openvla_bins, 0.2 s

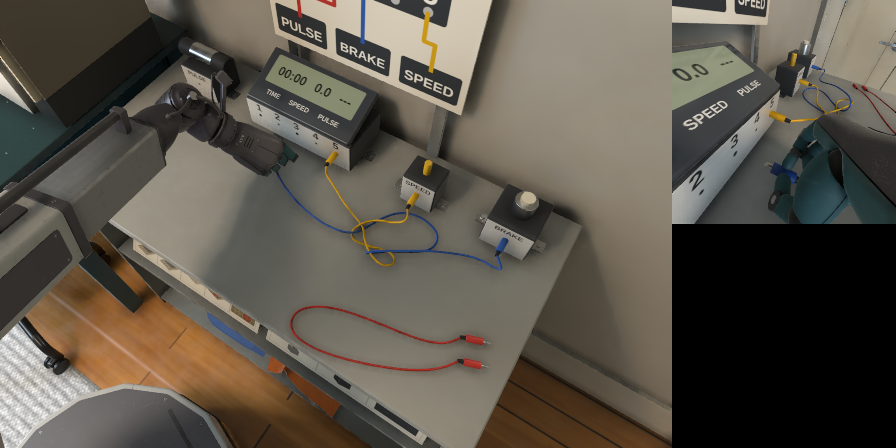R -111 -139 1003, 26 13 96, 86 41 -29, 0, tips 17 37 104, 19 57 103, 7 32 70, -7 29 64, -17 31 56. Base. Camera 827, -3 -50 -86

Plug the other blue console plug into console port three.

132 125 133 126 127 135 0 128 127 128 128 129 130 128 128 128 128 128 128 128 128 128 128 128 128
